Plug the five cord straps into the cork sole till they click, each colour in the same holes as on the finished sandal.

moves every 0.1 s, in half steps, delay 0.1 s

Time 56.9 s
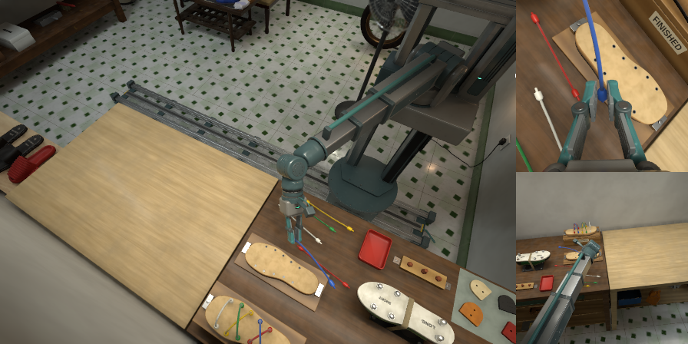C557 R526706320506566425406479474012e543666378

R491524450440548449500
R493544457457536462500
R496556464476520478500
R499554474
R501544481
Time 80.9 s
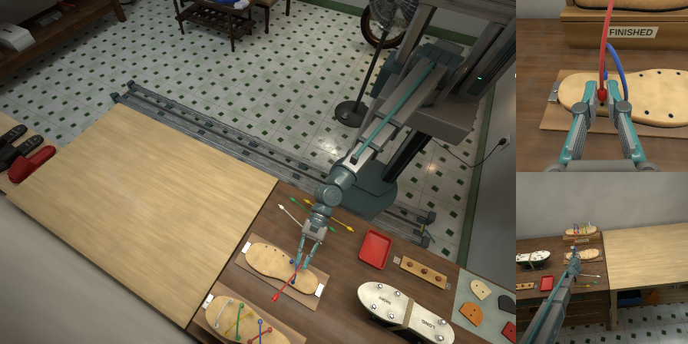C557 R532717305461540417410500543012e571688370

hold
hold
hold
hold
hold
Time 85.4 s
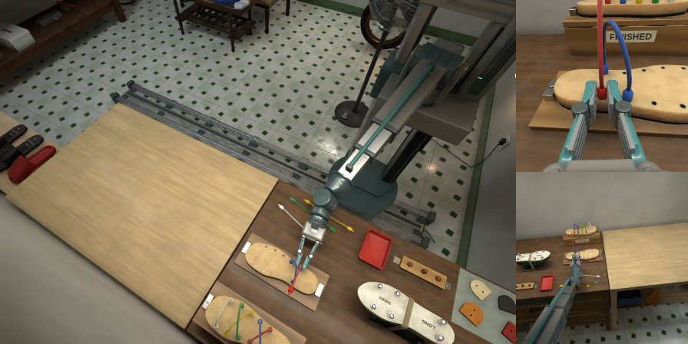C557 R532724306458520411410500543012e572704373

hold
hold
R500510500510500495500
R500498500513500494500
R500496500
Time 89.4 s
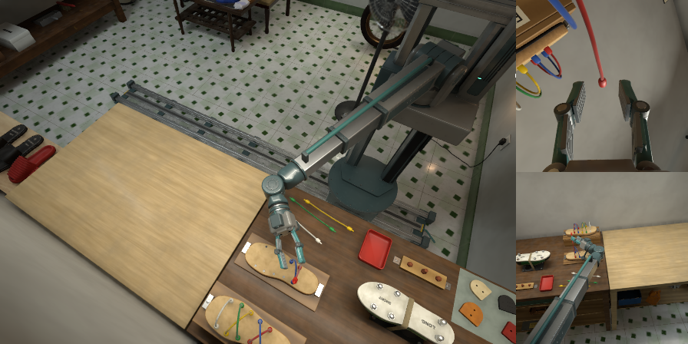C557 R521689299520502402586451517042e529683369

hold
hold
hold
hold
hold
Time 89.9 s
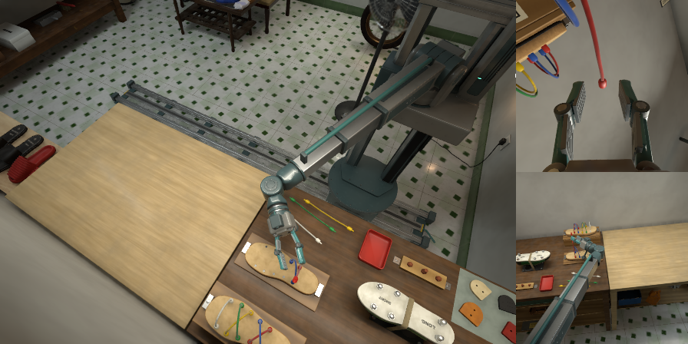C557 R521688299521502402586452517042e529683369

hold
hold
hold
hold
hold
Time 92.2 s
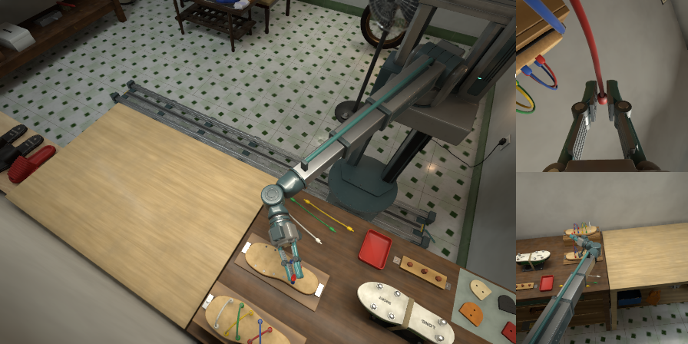C557 R521690292525506403576437515011e527682362

R454538525557488402500
R457538524563490398500
R462534522568494402500
R469530520573498404500
R476530517576502407500
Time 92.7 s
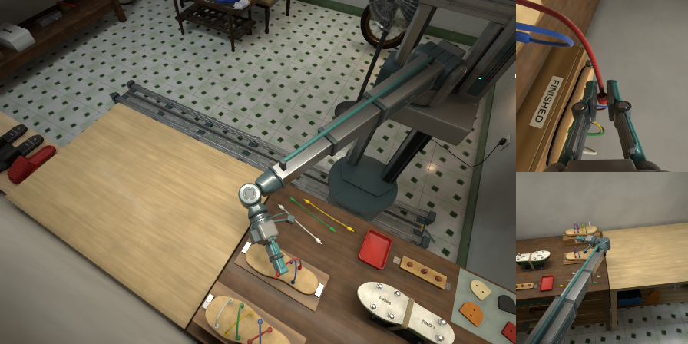C557 R512697297542524413514403480011e509680361

R488530515581504411500
R501534509583508416500
R513534505588510422500
R524538499591512425500
R527542495593512431500
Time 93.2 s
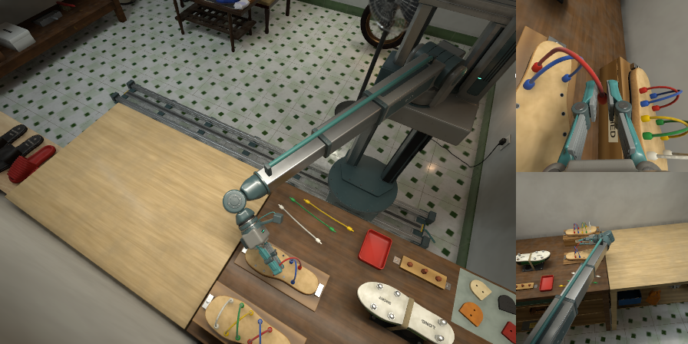C557 R512704299559542431459442429011e500677352

R529554492588512437500
R524560492579512449500
R517556494553508467500
R510544497528504483500
R503524499
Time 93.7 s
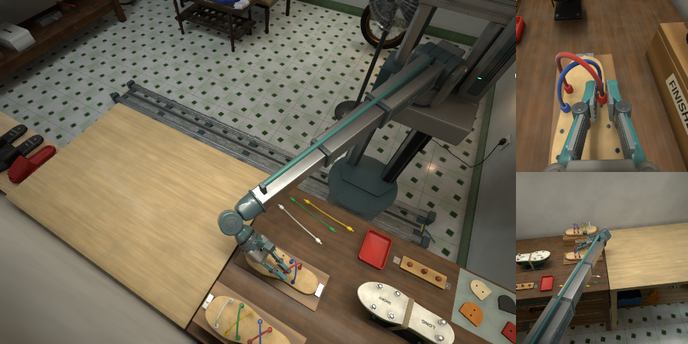C557 R517716297571550450443499418011e497684341

R500510500
hold
hold
R500508500498502499500
R500516500497502497500
R500520500
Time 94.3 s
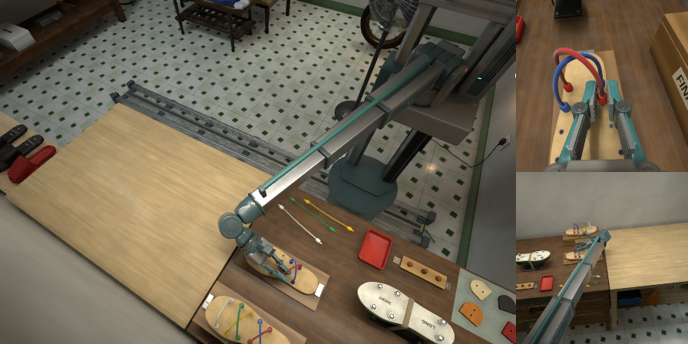C557 R517718297571550450442500418011e497686341

R500520500
R500522500
R501526498
R501536498
R501544498
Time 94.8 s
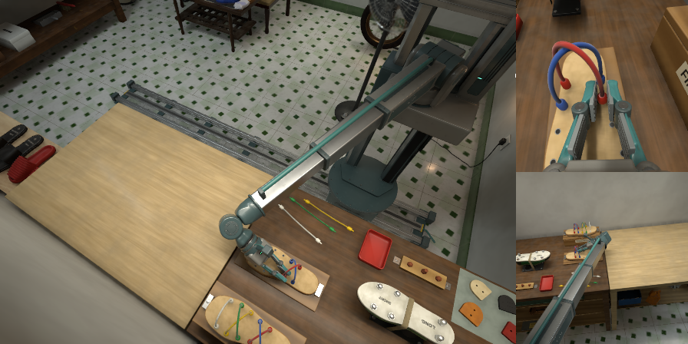C557 R517721297572547449442500419011e496690341

R501544498
hold
hold
R501514498
R501500498
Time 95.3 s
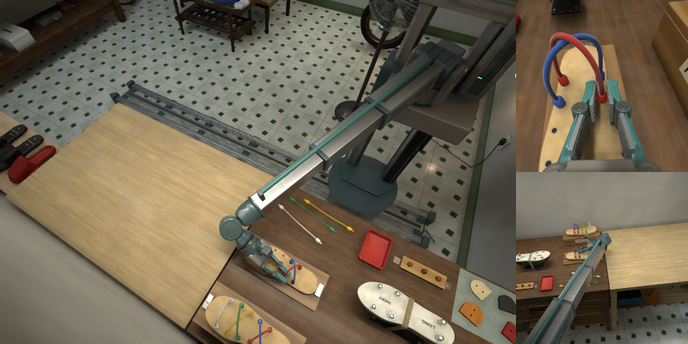C557 R517723297572546448442500419011e496692341

R501498498
R501498498501500503500
hold
hold
R498500499499500502510
hold
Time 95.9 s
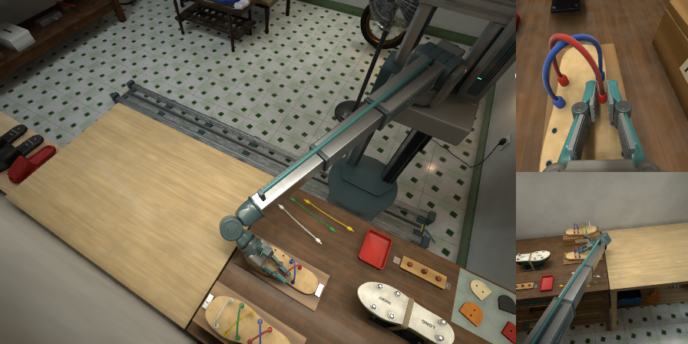C557 R517723297571548449442500419011e497691341

R498502499
R497500501500500500500
R484490513
R470476529503500503504
R469464554516502519500
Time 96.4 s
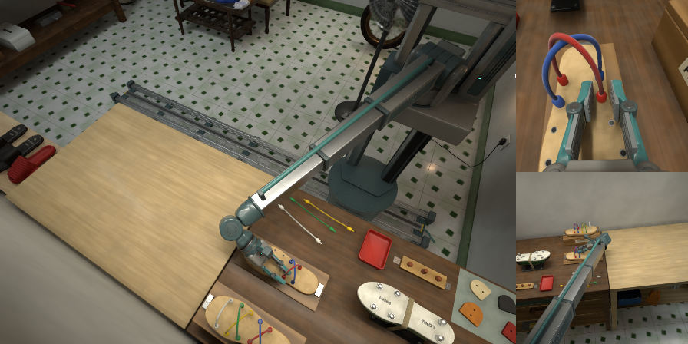C557 R516722298571548449442500419023e495690343

R482462576531502537500
R505468594543504555500
R522476600549506563500
R532484606551506569500
R536488612552504571500
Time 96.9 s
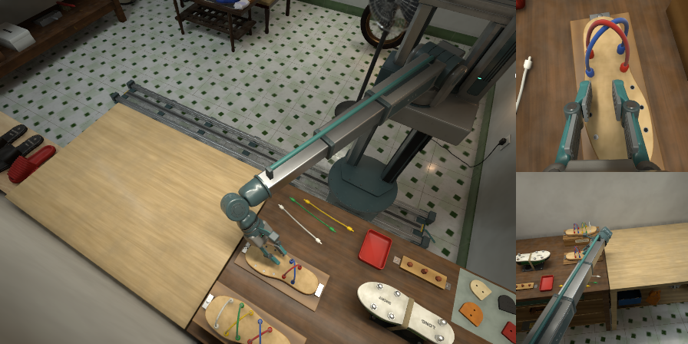C557 R515715315550579464440501420025e510666352

R542494621552504571500
R544498630552504571500
R551506641549504568500
R552512648546504560500
R554522651538506547500
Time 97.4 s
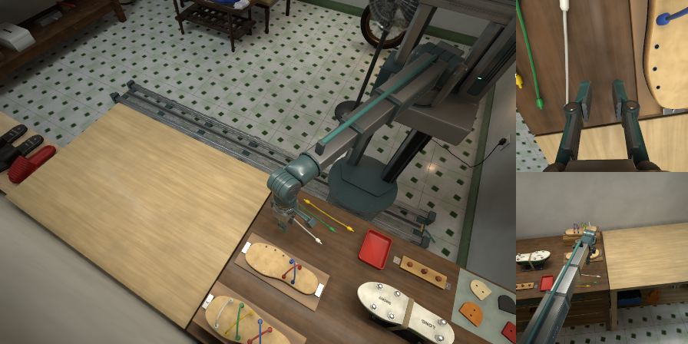C557 R524715342502600497437499423025e545658362

R553532642530510535500
R542542608520510520500
R527546568513506511500
R512534530
hold
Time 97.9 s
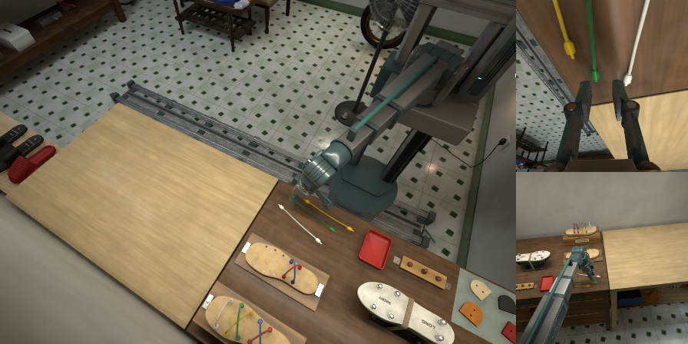C557 R533722367482597516433499426025e562666375

R501504503
hold
hold
R500518500
R499536502
R497546501501500498500
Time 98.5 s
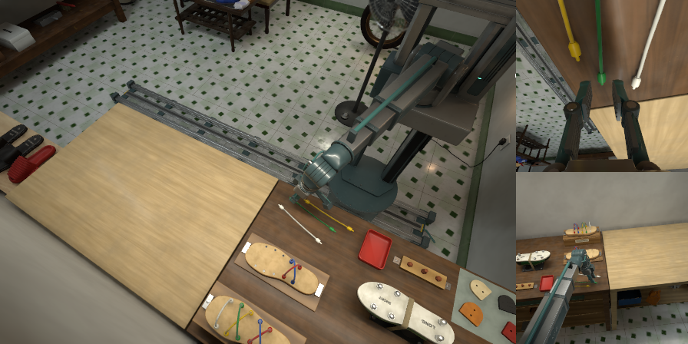C557 R533725367482597516433500426025e562668375

R497542501
R500530500
R500518500500500500474
R501508498
hold
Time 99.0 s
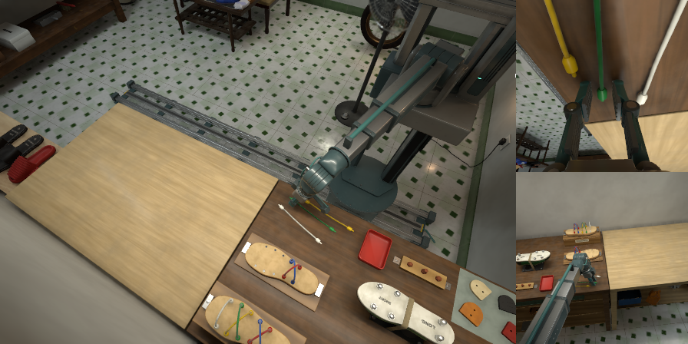C557 R533732368482597517433500426025e562673375

hold
hold
hold
hold
hold
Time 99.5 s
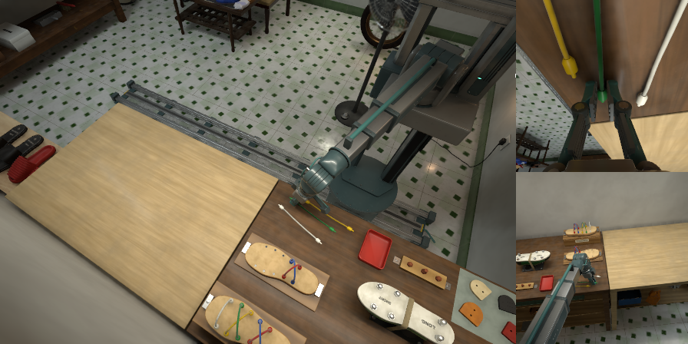C557 R533732367482597517433500426012e562673375

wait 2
R500500500
R500494500
R500486500498500499500
R499470502494500493500
R498454499488500487500
R490430486477502481500
R482412463465506478500
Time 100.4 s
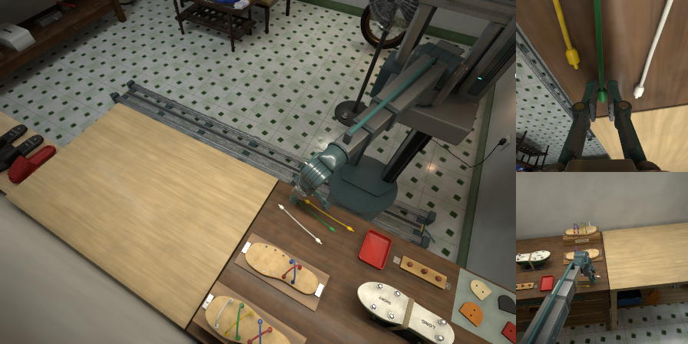C557 R533725367488599510433500426012e559666377

R467408430450514481500
R458420403436522482500
R451438392426530480500
R451454393421536476500
R454468403421538472500
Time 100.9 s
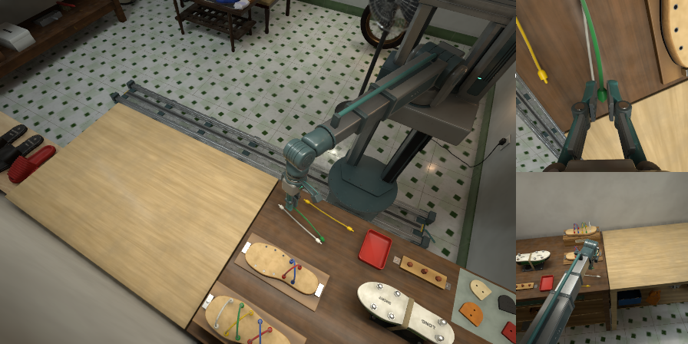C557 R524709348501594467420480443012e545655382

R454478412421542466500
R459490418423544460500
R458498424425546456500
R460510425428546453500
R462522430432546453500
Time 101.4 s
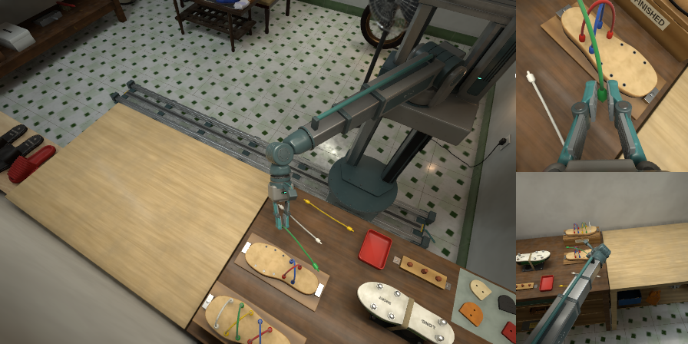C557 R515706330505561421403485483012e534669388

R472542440450536462500
R483558455471522476500
R494558470487510489500
R501548481
R502528490
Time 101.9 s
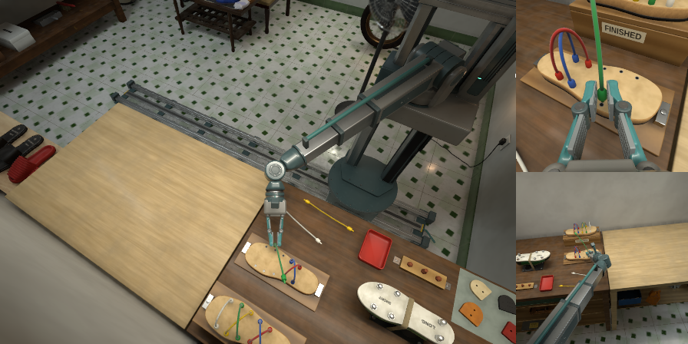C557 R511716321499540408400501501012e533687386

hold
hold
hold
hold
hold
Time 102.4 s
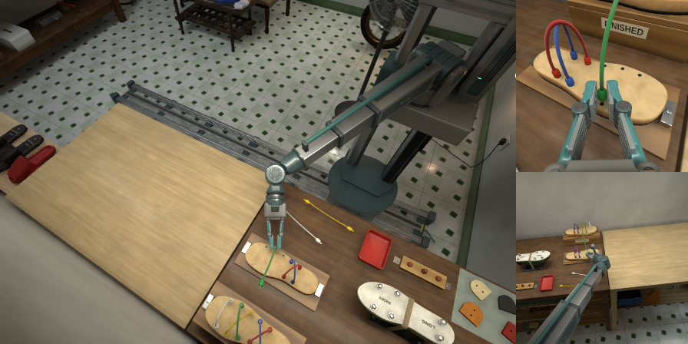C557 R511717320499540408400501501012e533689385

hold
hold
hold
hold
hold
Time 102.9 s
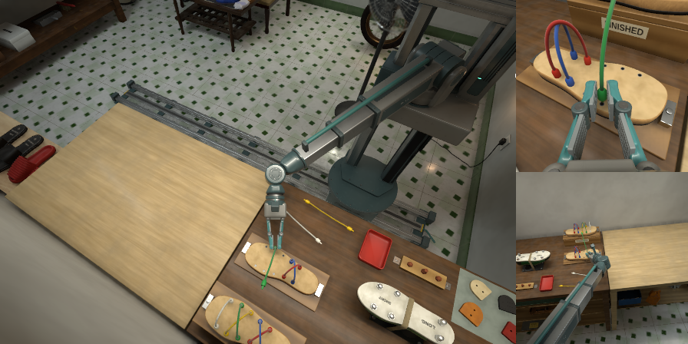C557 R511717320499540408400501501012e533689385

hold
R500500500497500501500
R502504501489500500500
R504508501478500500500
R503510503472500500500
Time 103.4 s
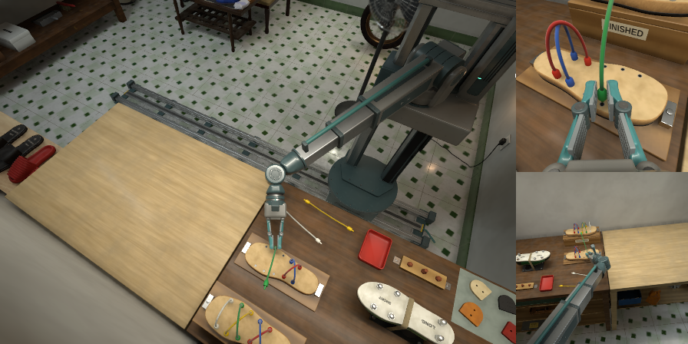C557 R512718320499536407400500501012e533692386

R500510504473500503500
R499510504482500502500
R499510502
R500512500
R500512500
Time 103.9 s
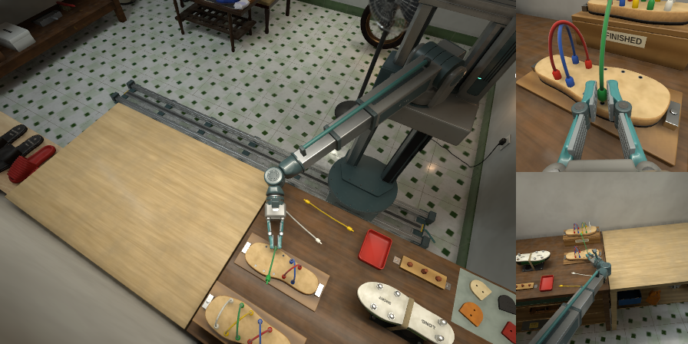C557 R512720321499524403400500501012e533699388

R500518500
R500524500
R500530500500498500500
R500534500
R498532499
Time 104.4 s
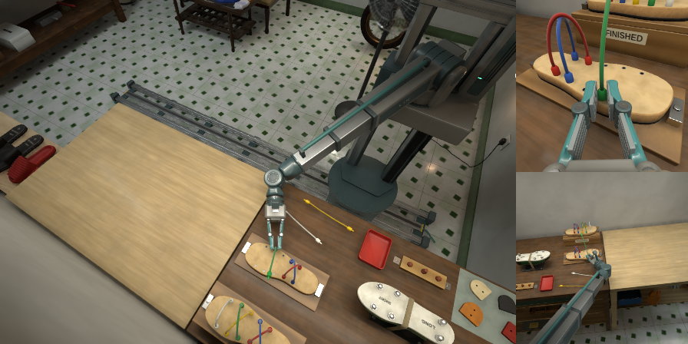C557 R512723321499521402400500501012e533703389

hold
hold
R500520500
hold
hold
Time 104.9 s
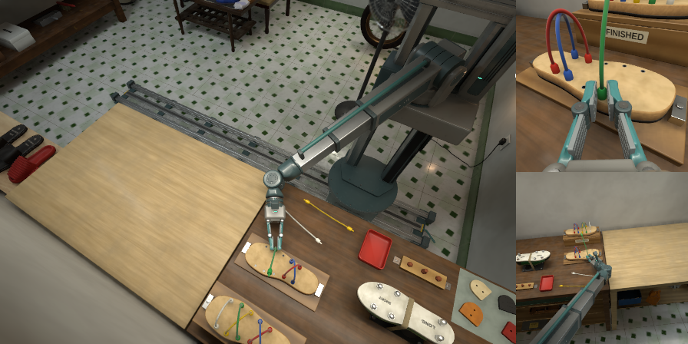C557 R512724321500520402400500500012e532704388

hold
hold
hold
R500508500510500502500
R498498499513500501500
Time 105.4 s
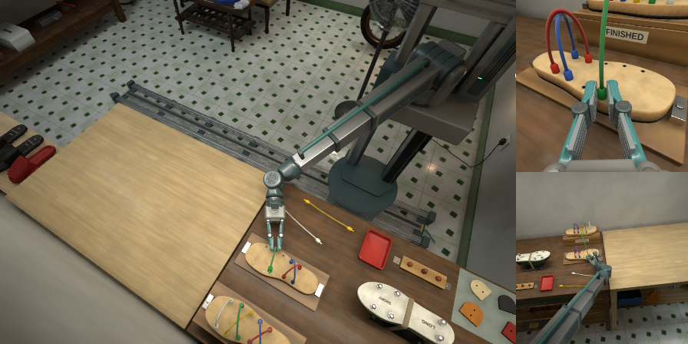C557 R512724321500521402400500500011e532704388

R498496499513500501500
hold
hold
hold
hold
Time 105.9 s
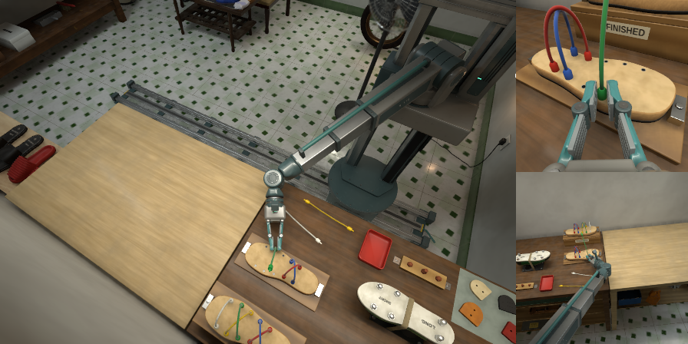C557 R512724321500526404400500500011e533701388

hold
hold
hold
hold
R500500500500502500510
